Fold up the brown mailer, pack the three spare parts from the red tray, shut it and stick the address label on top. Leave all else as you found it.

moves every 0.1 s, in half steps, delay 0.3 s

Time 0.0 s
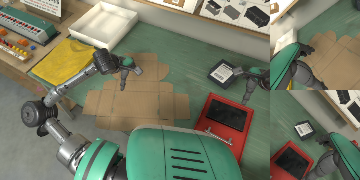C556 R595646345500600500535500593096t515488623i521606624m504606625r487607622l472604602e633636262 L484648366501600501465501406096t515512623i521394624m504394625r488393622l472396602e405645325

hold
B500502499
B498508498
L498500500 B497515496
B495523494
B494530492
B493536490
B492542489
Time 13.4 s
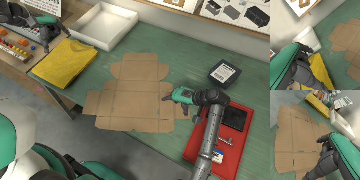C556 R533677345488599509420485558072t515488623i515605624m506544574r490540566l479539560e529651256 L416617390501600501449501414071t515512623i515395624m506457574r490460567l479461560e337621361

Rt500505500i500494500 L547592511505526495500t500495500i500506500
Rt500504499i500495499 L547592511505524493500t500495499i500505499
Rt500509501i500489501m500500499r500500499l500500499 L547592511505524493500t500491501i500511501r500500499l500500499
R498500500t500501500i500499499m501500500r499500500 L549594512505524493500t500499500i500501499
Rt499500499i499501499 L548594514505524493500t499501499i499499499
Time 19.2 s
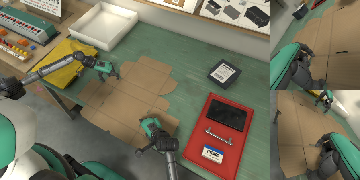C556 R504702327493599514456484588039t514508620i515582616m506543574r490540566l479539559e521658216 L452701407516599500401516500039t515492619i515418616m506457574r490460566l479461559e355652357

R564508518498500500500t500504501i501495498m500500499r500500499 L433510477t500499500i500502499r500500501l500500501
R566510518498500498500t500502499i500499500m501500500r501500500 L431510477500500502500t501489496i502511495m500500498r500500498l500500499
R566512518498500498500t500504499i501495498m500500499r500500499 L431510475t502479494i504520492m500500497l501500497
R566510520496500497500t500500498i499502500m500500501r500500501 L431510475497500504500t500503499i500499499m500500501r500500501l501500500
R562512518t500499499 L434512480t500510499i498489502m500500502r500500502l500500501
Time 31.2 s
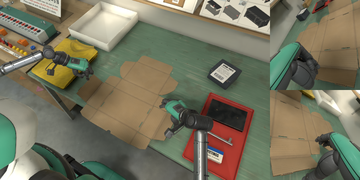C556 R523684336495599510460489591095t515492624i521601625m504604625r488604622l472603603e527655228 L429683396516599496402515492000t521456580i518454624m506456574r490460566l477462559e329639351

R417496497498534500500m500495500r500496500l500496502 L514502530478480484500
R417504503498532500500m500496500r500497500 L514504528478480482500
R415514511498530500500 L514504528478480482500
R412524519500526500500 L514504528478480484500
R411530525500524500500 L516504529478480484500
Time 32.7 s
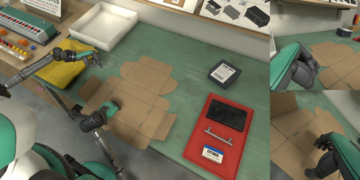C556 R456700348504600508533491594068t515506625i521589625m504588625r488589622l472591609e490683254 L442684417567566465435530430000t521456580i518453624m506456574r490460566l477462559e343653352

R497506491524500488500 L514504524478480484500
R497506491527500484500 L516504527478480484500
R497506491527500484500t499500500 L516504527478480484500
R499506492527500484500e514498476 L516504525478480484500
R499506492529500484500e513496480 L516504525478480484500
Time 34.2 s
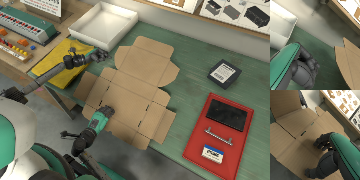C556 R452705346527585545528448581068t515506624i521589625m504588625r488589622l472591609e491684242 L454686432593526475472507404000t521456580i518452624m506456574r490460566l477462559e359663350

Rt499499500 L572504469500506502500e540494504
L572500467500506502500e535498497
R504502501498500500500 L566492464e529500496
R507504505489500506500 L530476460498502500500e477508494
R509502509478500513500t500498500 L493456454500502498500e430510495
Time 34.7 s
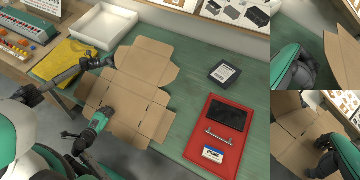C556 R452705346527585545528448581068t515506624i521589625m504588625r488589622l472591609e491684242 L476691425590523464462504408000t521456580i518452624m506456574r490460566l477462559e379661353

R507502509473500516500 L477456454508508499500e426506497
R507504509471500516500m500503501 L479462454516514500500
R509508509469498517500t501503500 L483468463520516501500
R510512512469498517500m501504501 L486472472522516503500
R510516512467500517500m501505501 L489474480524514504500
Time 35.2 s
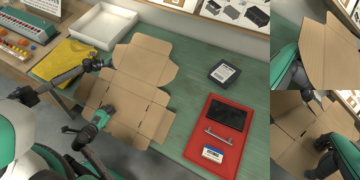C556 R452705347520592534532461587070t514503624i521588625m504586624r488589622l472591609e491684245 L480683414588524460457505410000t521456580i518452624m506456574r490460566l477462559e370662352

R509522509465500517500m501507501 L492478487524514504500t501501500
R509528509463500517500i500502501m501508501 L495480491521516505500
R509528509463500515500t500499500i500503501m501509501r500501500l500501500 L495482491521516505500
R506522503474498510500t500493500i500508500m501515501r500506500l500505498 L494490489525516506500
R503520496i501510500m500515501 L490498484527518506500
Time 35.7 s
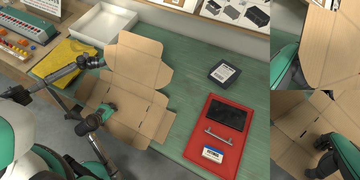C556 R453705348504600508535492593066t515506624i521588625m504585624r488589622l472591609e487684254 L476676406580537453443524421000t520455580i518452625m506456574r490460566l477462559e363660353

R501522494t500495500i501511500m500514501 L490500484527520506500
R501522496t500499500i501511499m500513501 L490502486527520506500
R503522496m500512501 L492504487527520506500
R503520496t500498500i500505499m500515500r500503500l500503499 L492504485527518506500
R501520494t500494500m499519500r500506500l500505498 L492506485527518506500
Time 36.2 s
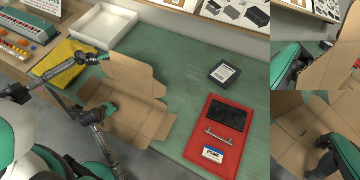C556 R453705348498600497535504594078t515499624i521591626m505593625r488594622l472595607e486684257 L474674401570551451430536438000t521456580i518452625m506456574r490460566l477462559e362659354

Ri500500501m499520500e504498499 L494508487525518506500
R503520496m499520500 L496512487523516506500
R504520499m500519499 L496514489521516505500
R504520499m500519499 L496514489523518506500e497490508
R505520497 L496512489523516506500
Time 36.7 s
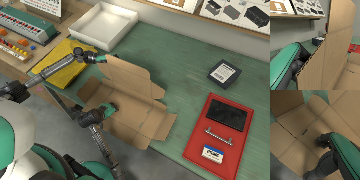C556 R452705347499600497535503594091t515493624i521601625m504597624r487600622l472599605e487683256 L471676397557569456418545464000t521456580i518452625m506456574r490460566l477462559e362656356

Rm500516499 L496512489523516506500
R505520497t500497499i500503499m500516498r500504500l500504498 L496512489524516504500
R505520497493500503500t500495499i500505499m500518498r500506500l500506497 L498514490524516504500
R504520499 L498516490523516506500
R502518498493500503500 L497514491523516506500
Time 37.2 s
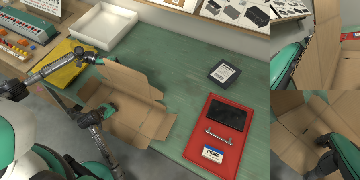C556 R452705346499600497535503594095t515493624i521601626m504605625r487601622l472599605e487684256 L469679393547581465412546488000t521456580i518452625m506456574r490460566l477462559e361654357

R501514496i499502500m500499501 L497514491523518506500
R501514494494500501500m500494502 L497514491523518506500t500499500
Rm500491503 L500514490524516504500
R501514494496500501500m500488503 L498514490524516504500
R501514492498500500500i500501499m500485503 L498514490522514503500
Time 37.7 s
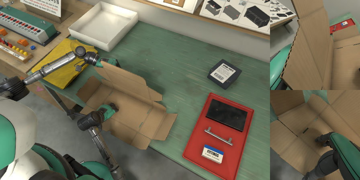C556 R452706345499600498535502594096t515488623i521606624m504624622r487607622l472604603e487684254 L467683391538590477410541513000t521456580i518452625m506456574r490460566l477462559e362653358

R499520492505500497500i500502499m500484503 L494512485514510502500t499500500
R500524490513500494500m500483503 L491512480
R500528490517500493500m500483504 L489512480
R500528490519502493500m500484503 L489514482i499500500
R499530492521502493500m500484503 L489514482t501500500
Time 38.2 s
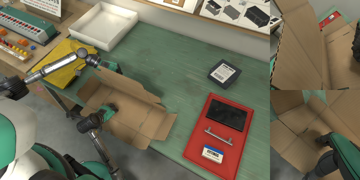C556 R452707345502600505535494594096t515488623i521605624m504616623r487607622l472604603e488684250 L466687388533594489411534531000t521455580i518452625m506456574r490460566l477462559e360653358

R499532492524500492500m500484503 L491516482
R499532492524500490500m500484503e511496469 L491516482
R499532494524500492500 L491518482
R501530496521500493500t501501500m500485502 L490518486
R501530496519500493500m500485502 L492520487
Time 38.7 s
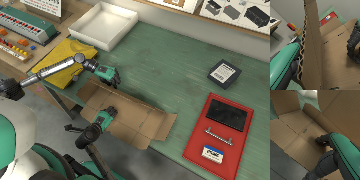C556 R452711345510595528534470589096t515487623i521606624m504610624r487607622l472604603e490684241 L463690384533594489411535530000t521455580i517452625m506456574r490460566l477462559e356654356

R501528496520500491500m501484502 L492520489
R501528496519500493500 L494520489e488500496
R501522496510500498500t499500500 L495518491i500502499
Rm500485502
R500514498 Li500503499
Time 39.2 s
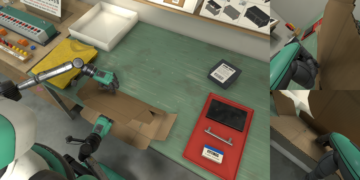C556 R452715345520582553528443577096t516488623i521606624m504607625r487607622l472604603e491684235 L461694380533594489411535530000t521456580i517451625m506456574r490460566l477462559e352655354

Ri499500500m500484502
Ri500499500 Li501504499
hold
Li501505498
hold
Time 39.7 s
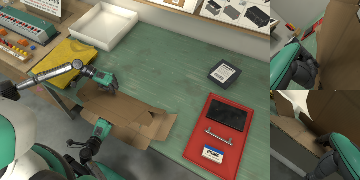C556 R452716346521579557528439574096t515488623i521607624m504607625r487607622l472604603e491684235 L461694379534594489411535530000t521456580i517450625m506456574r490460566l477462559e352655354

Ri500499500m501484502
hold
Rm501483502
Li501506498
Ri500499500
hold
Li501507498
hold
Ri500500499
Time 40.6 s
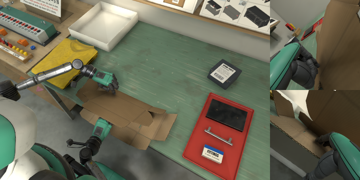C556 R452716346521579557528439574096t515488623i521606624m504607625r487607622l472604603e491684235 L461694379534594489411535530000t521456580i517451625m506456574r490460566l477462559e352655354

L497512495
Ri500501499 Li501505498
hold
Ri500502498 Li501504499
L500504502
Ri501503498 L509488518
L519476533
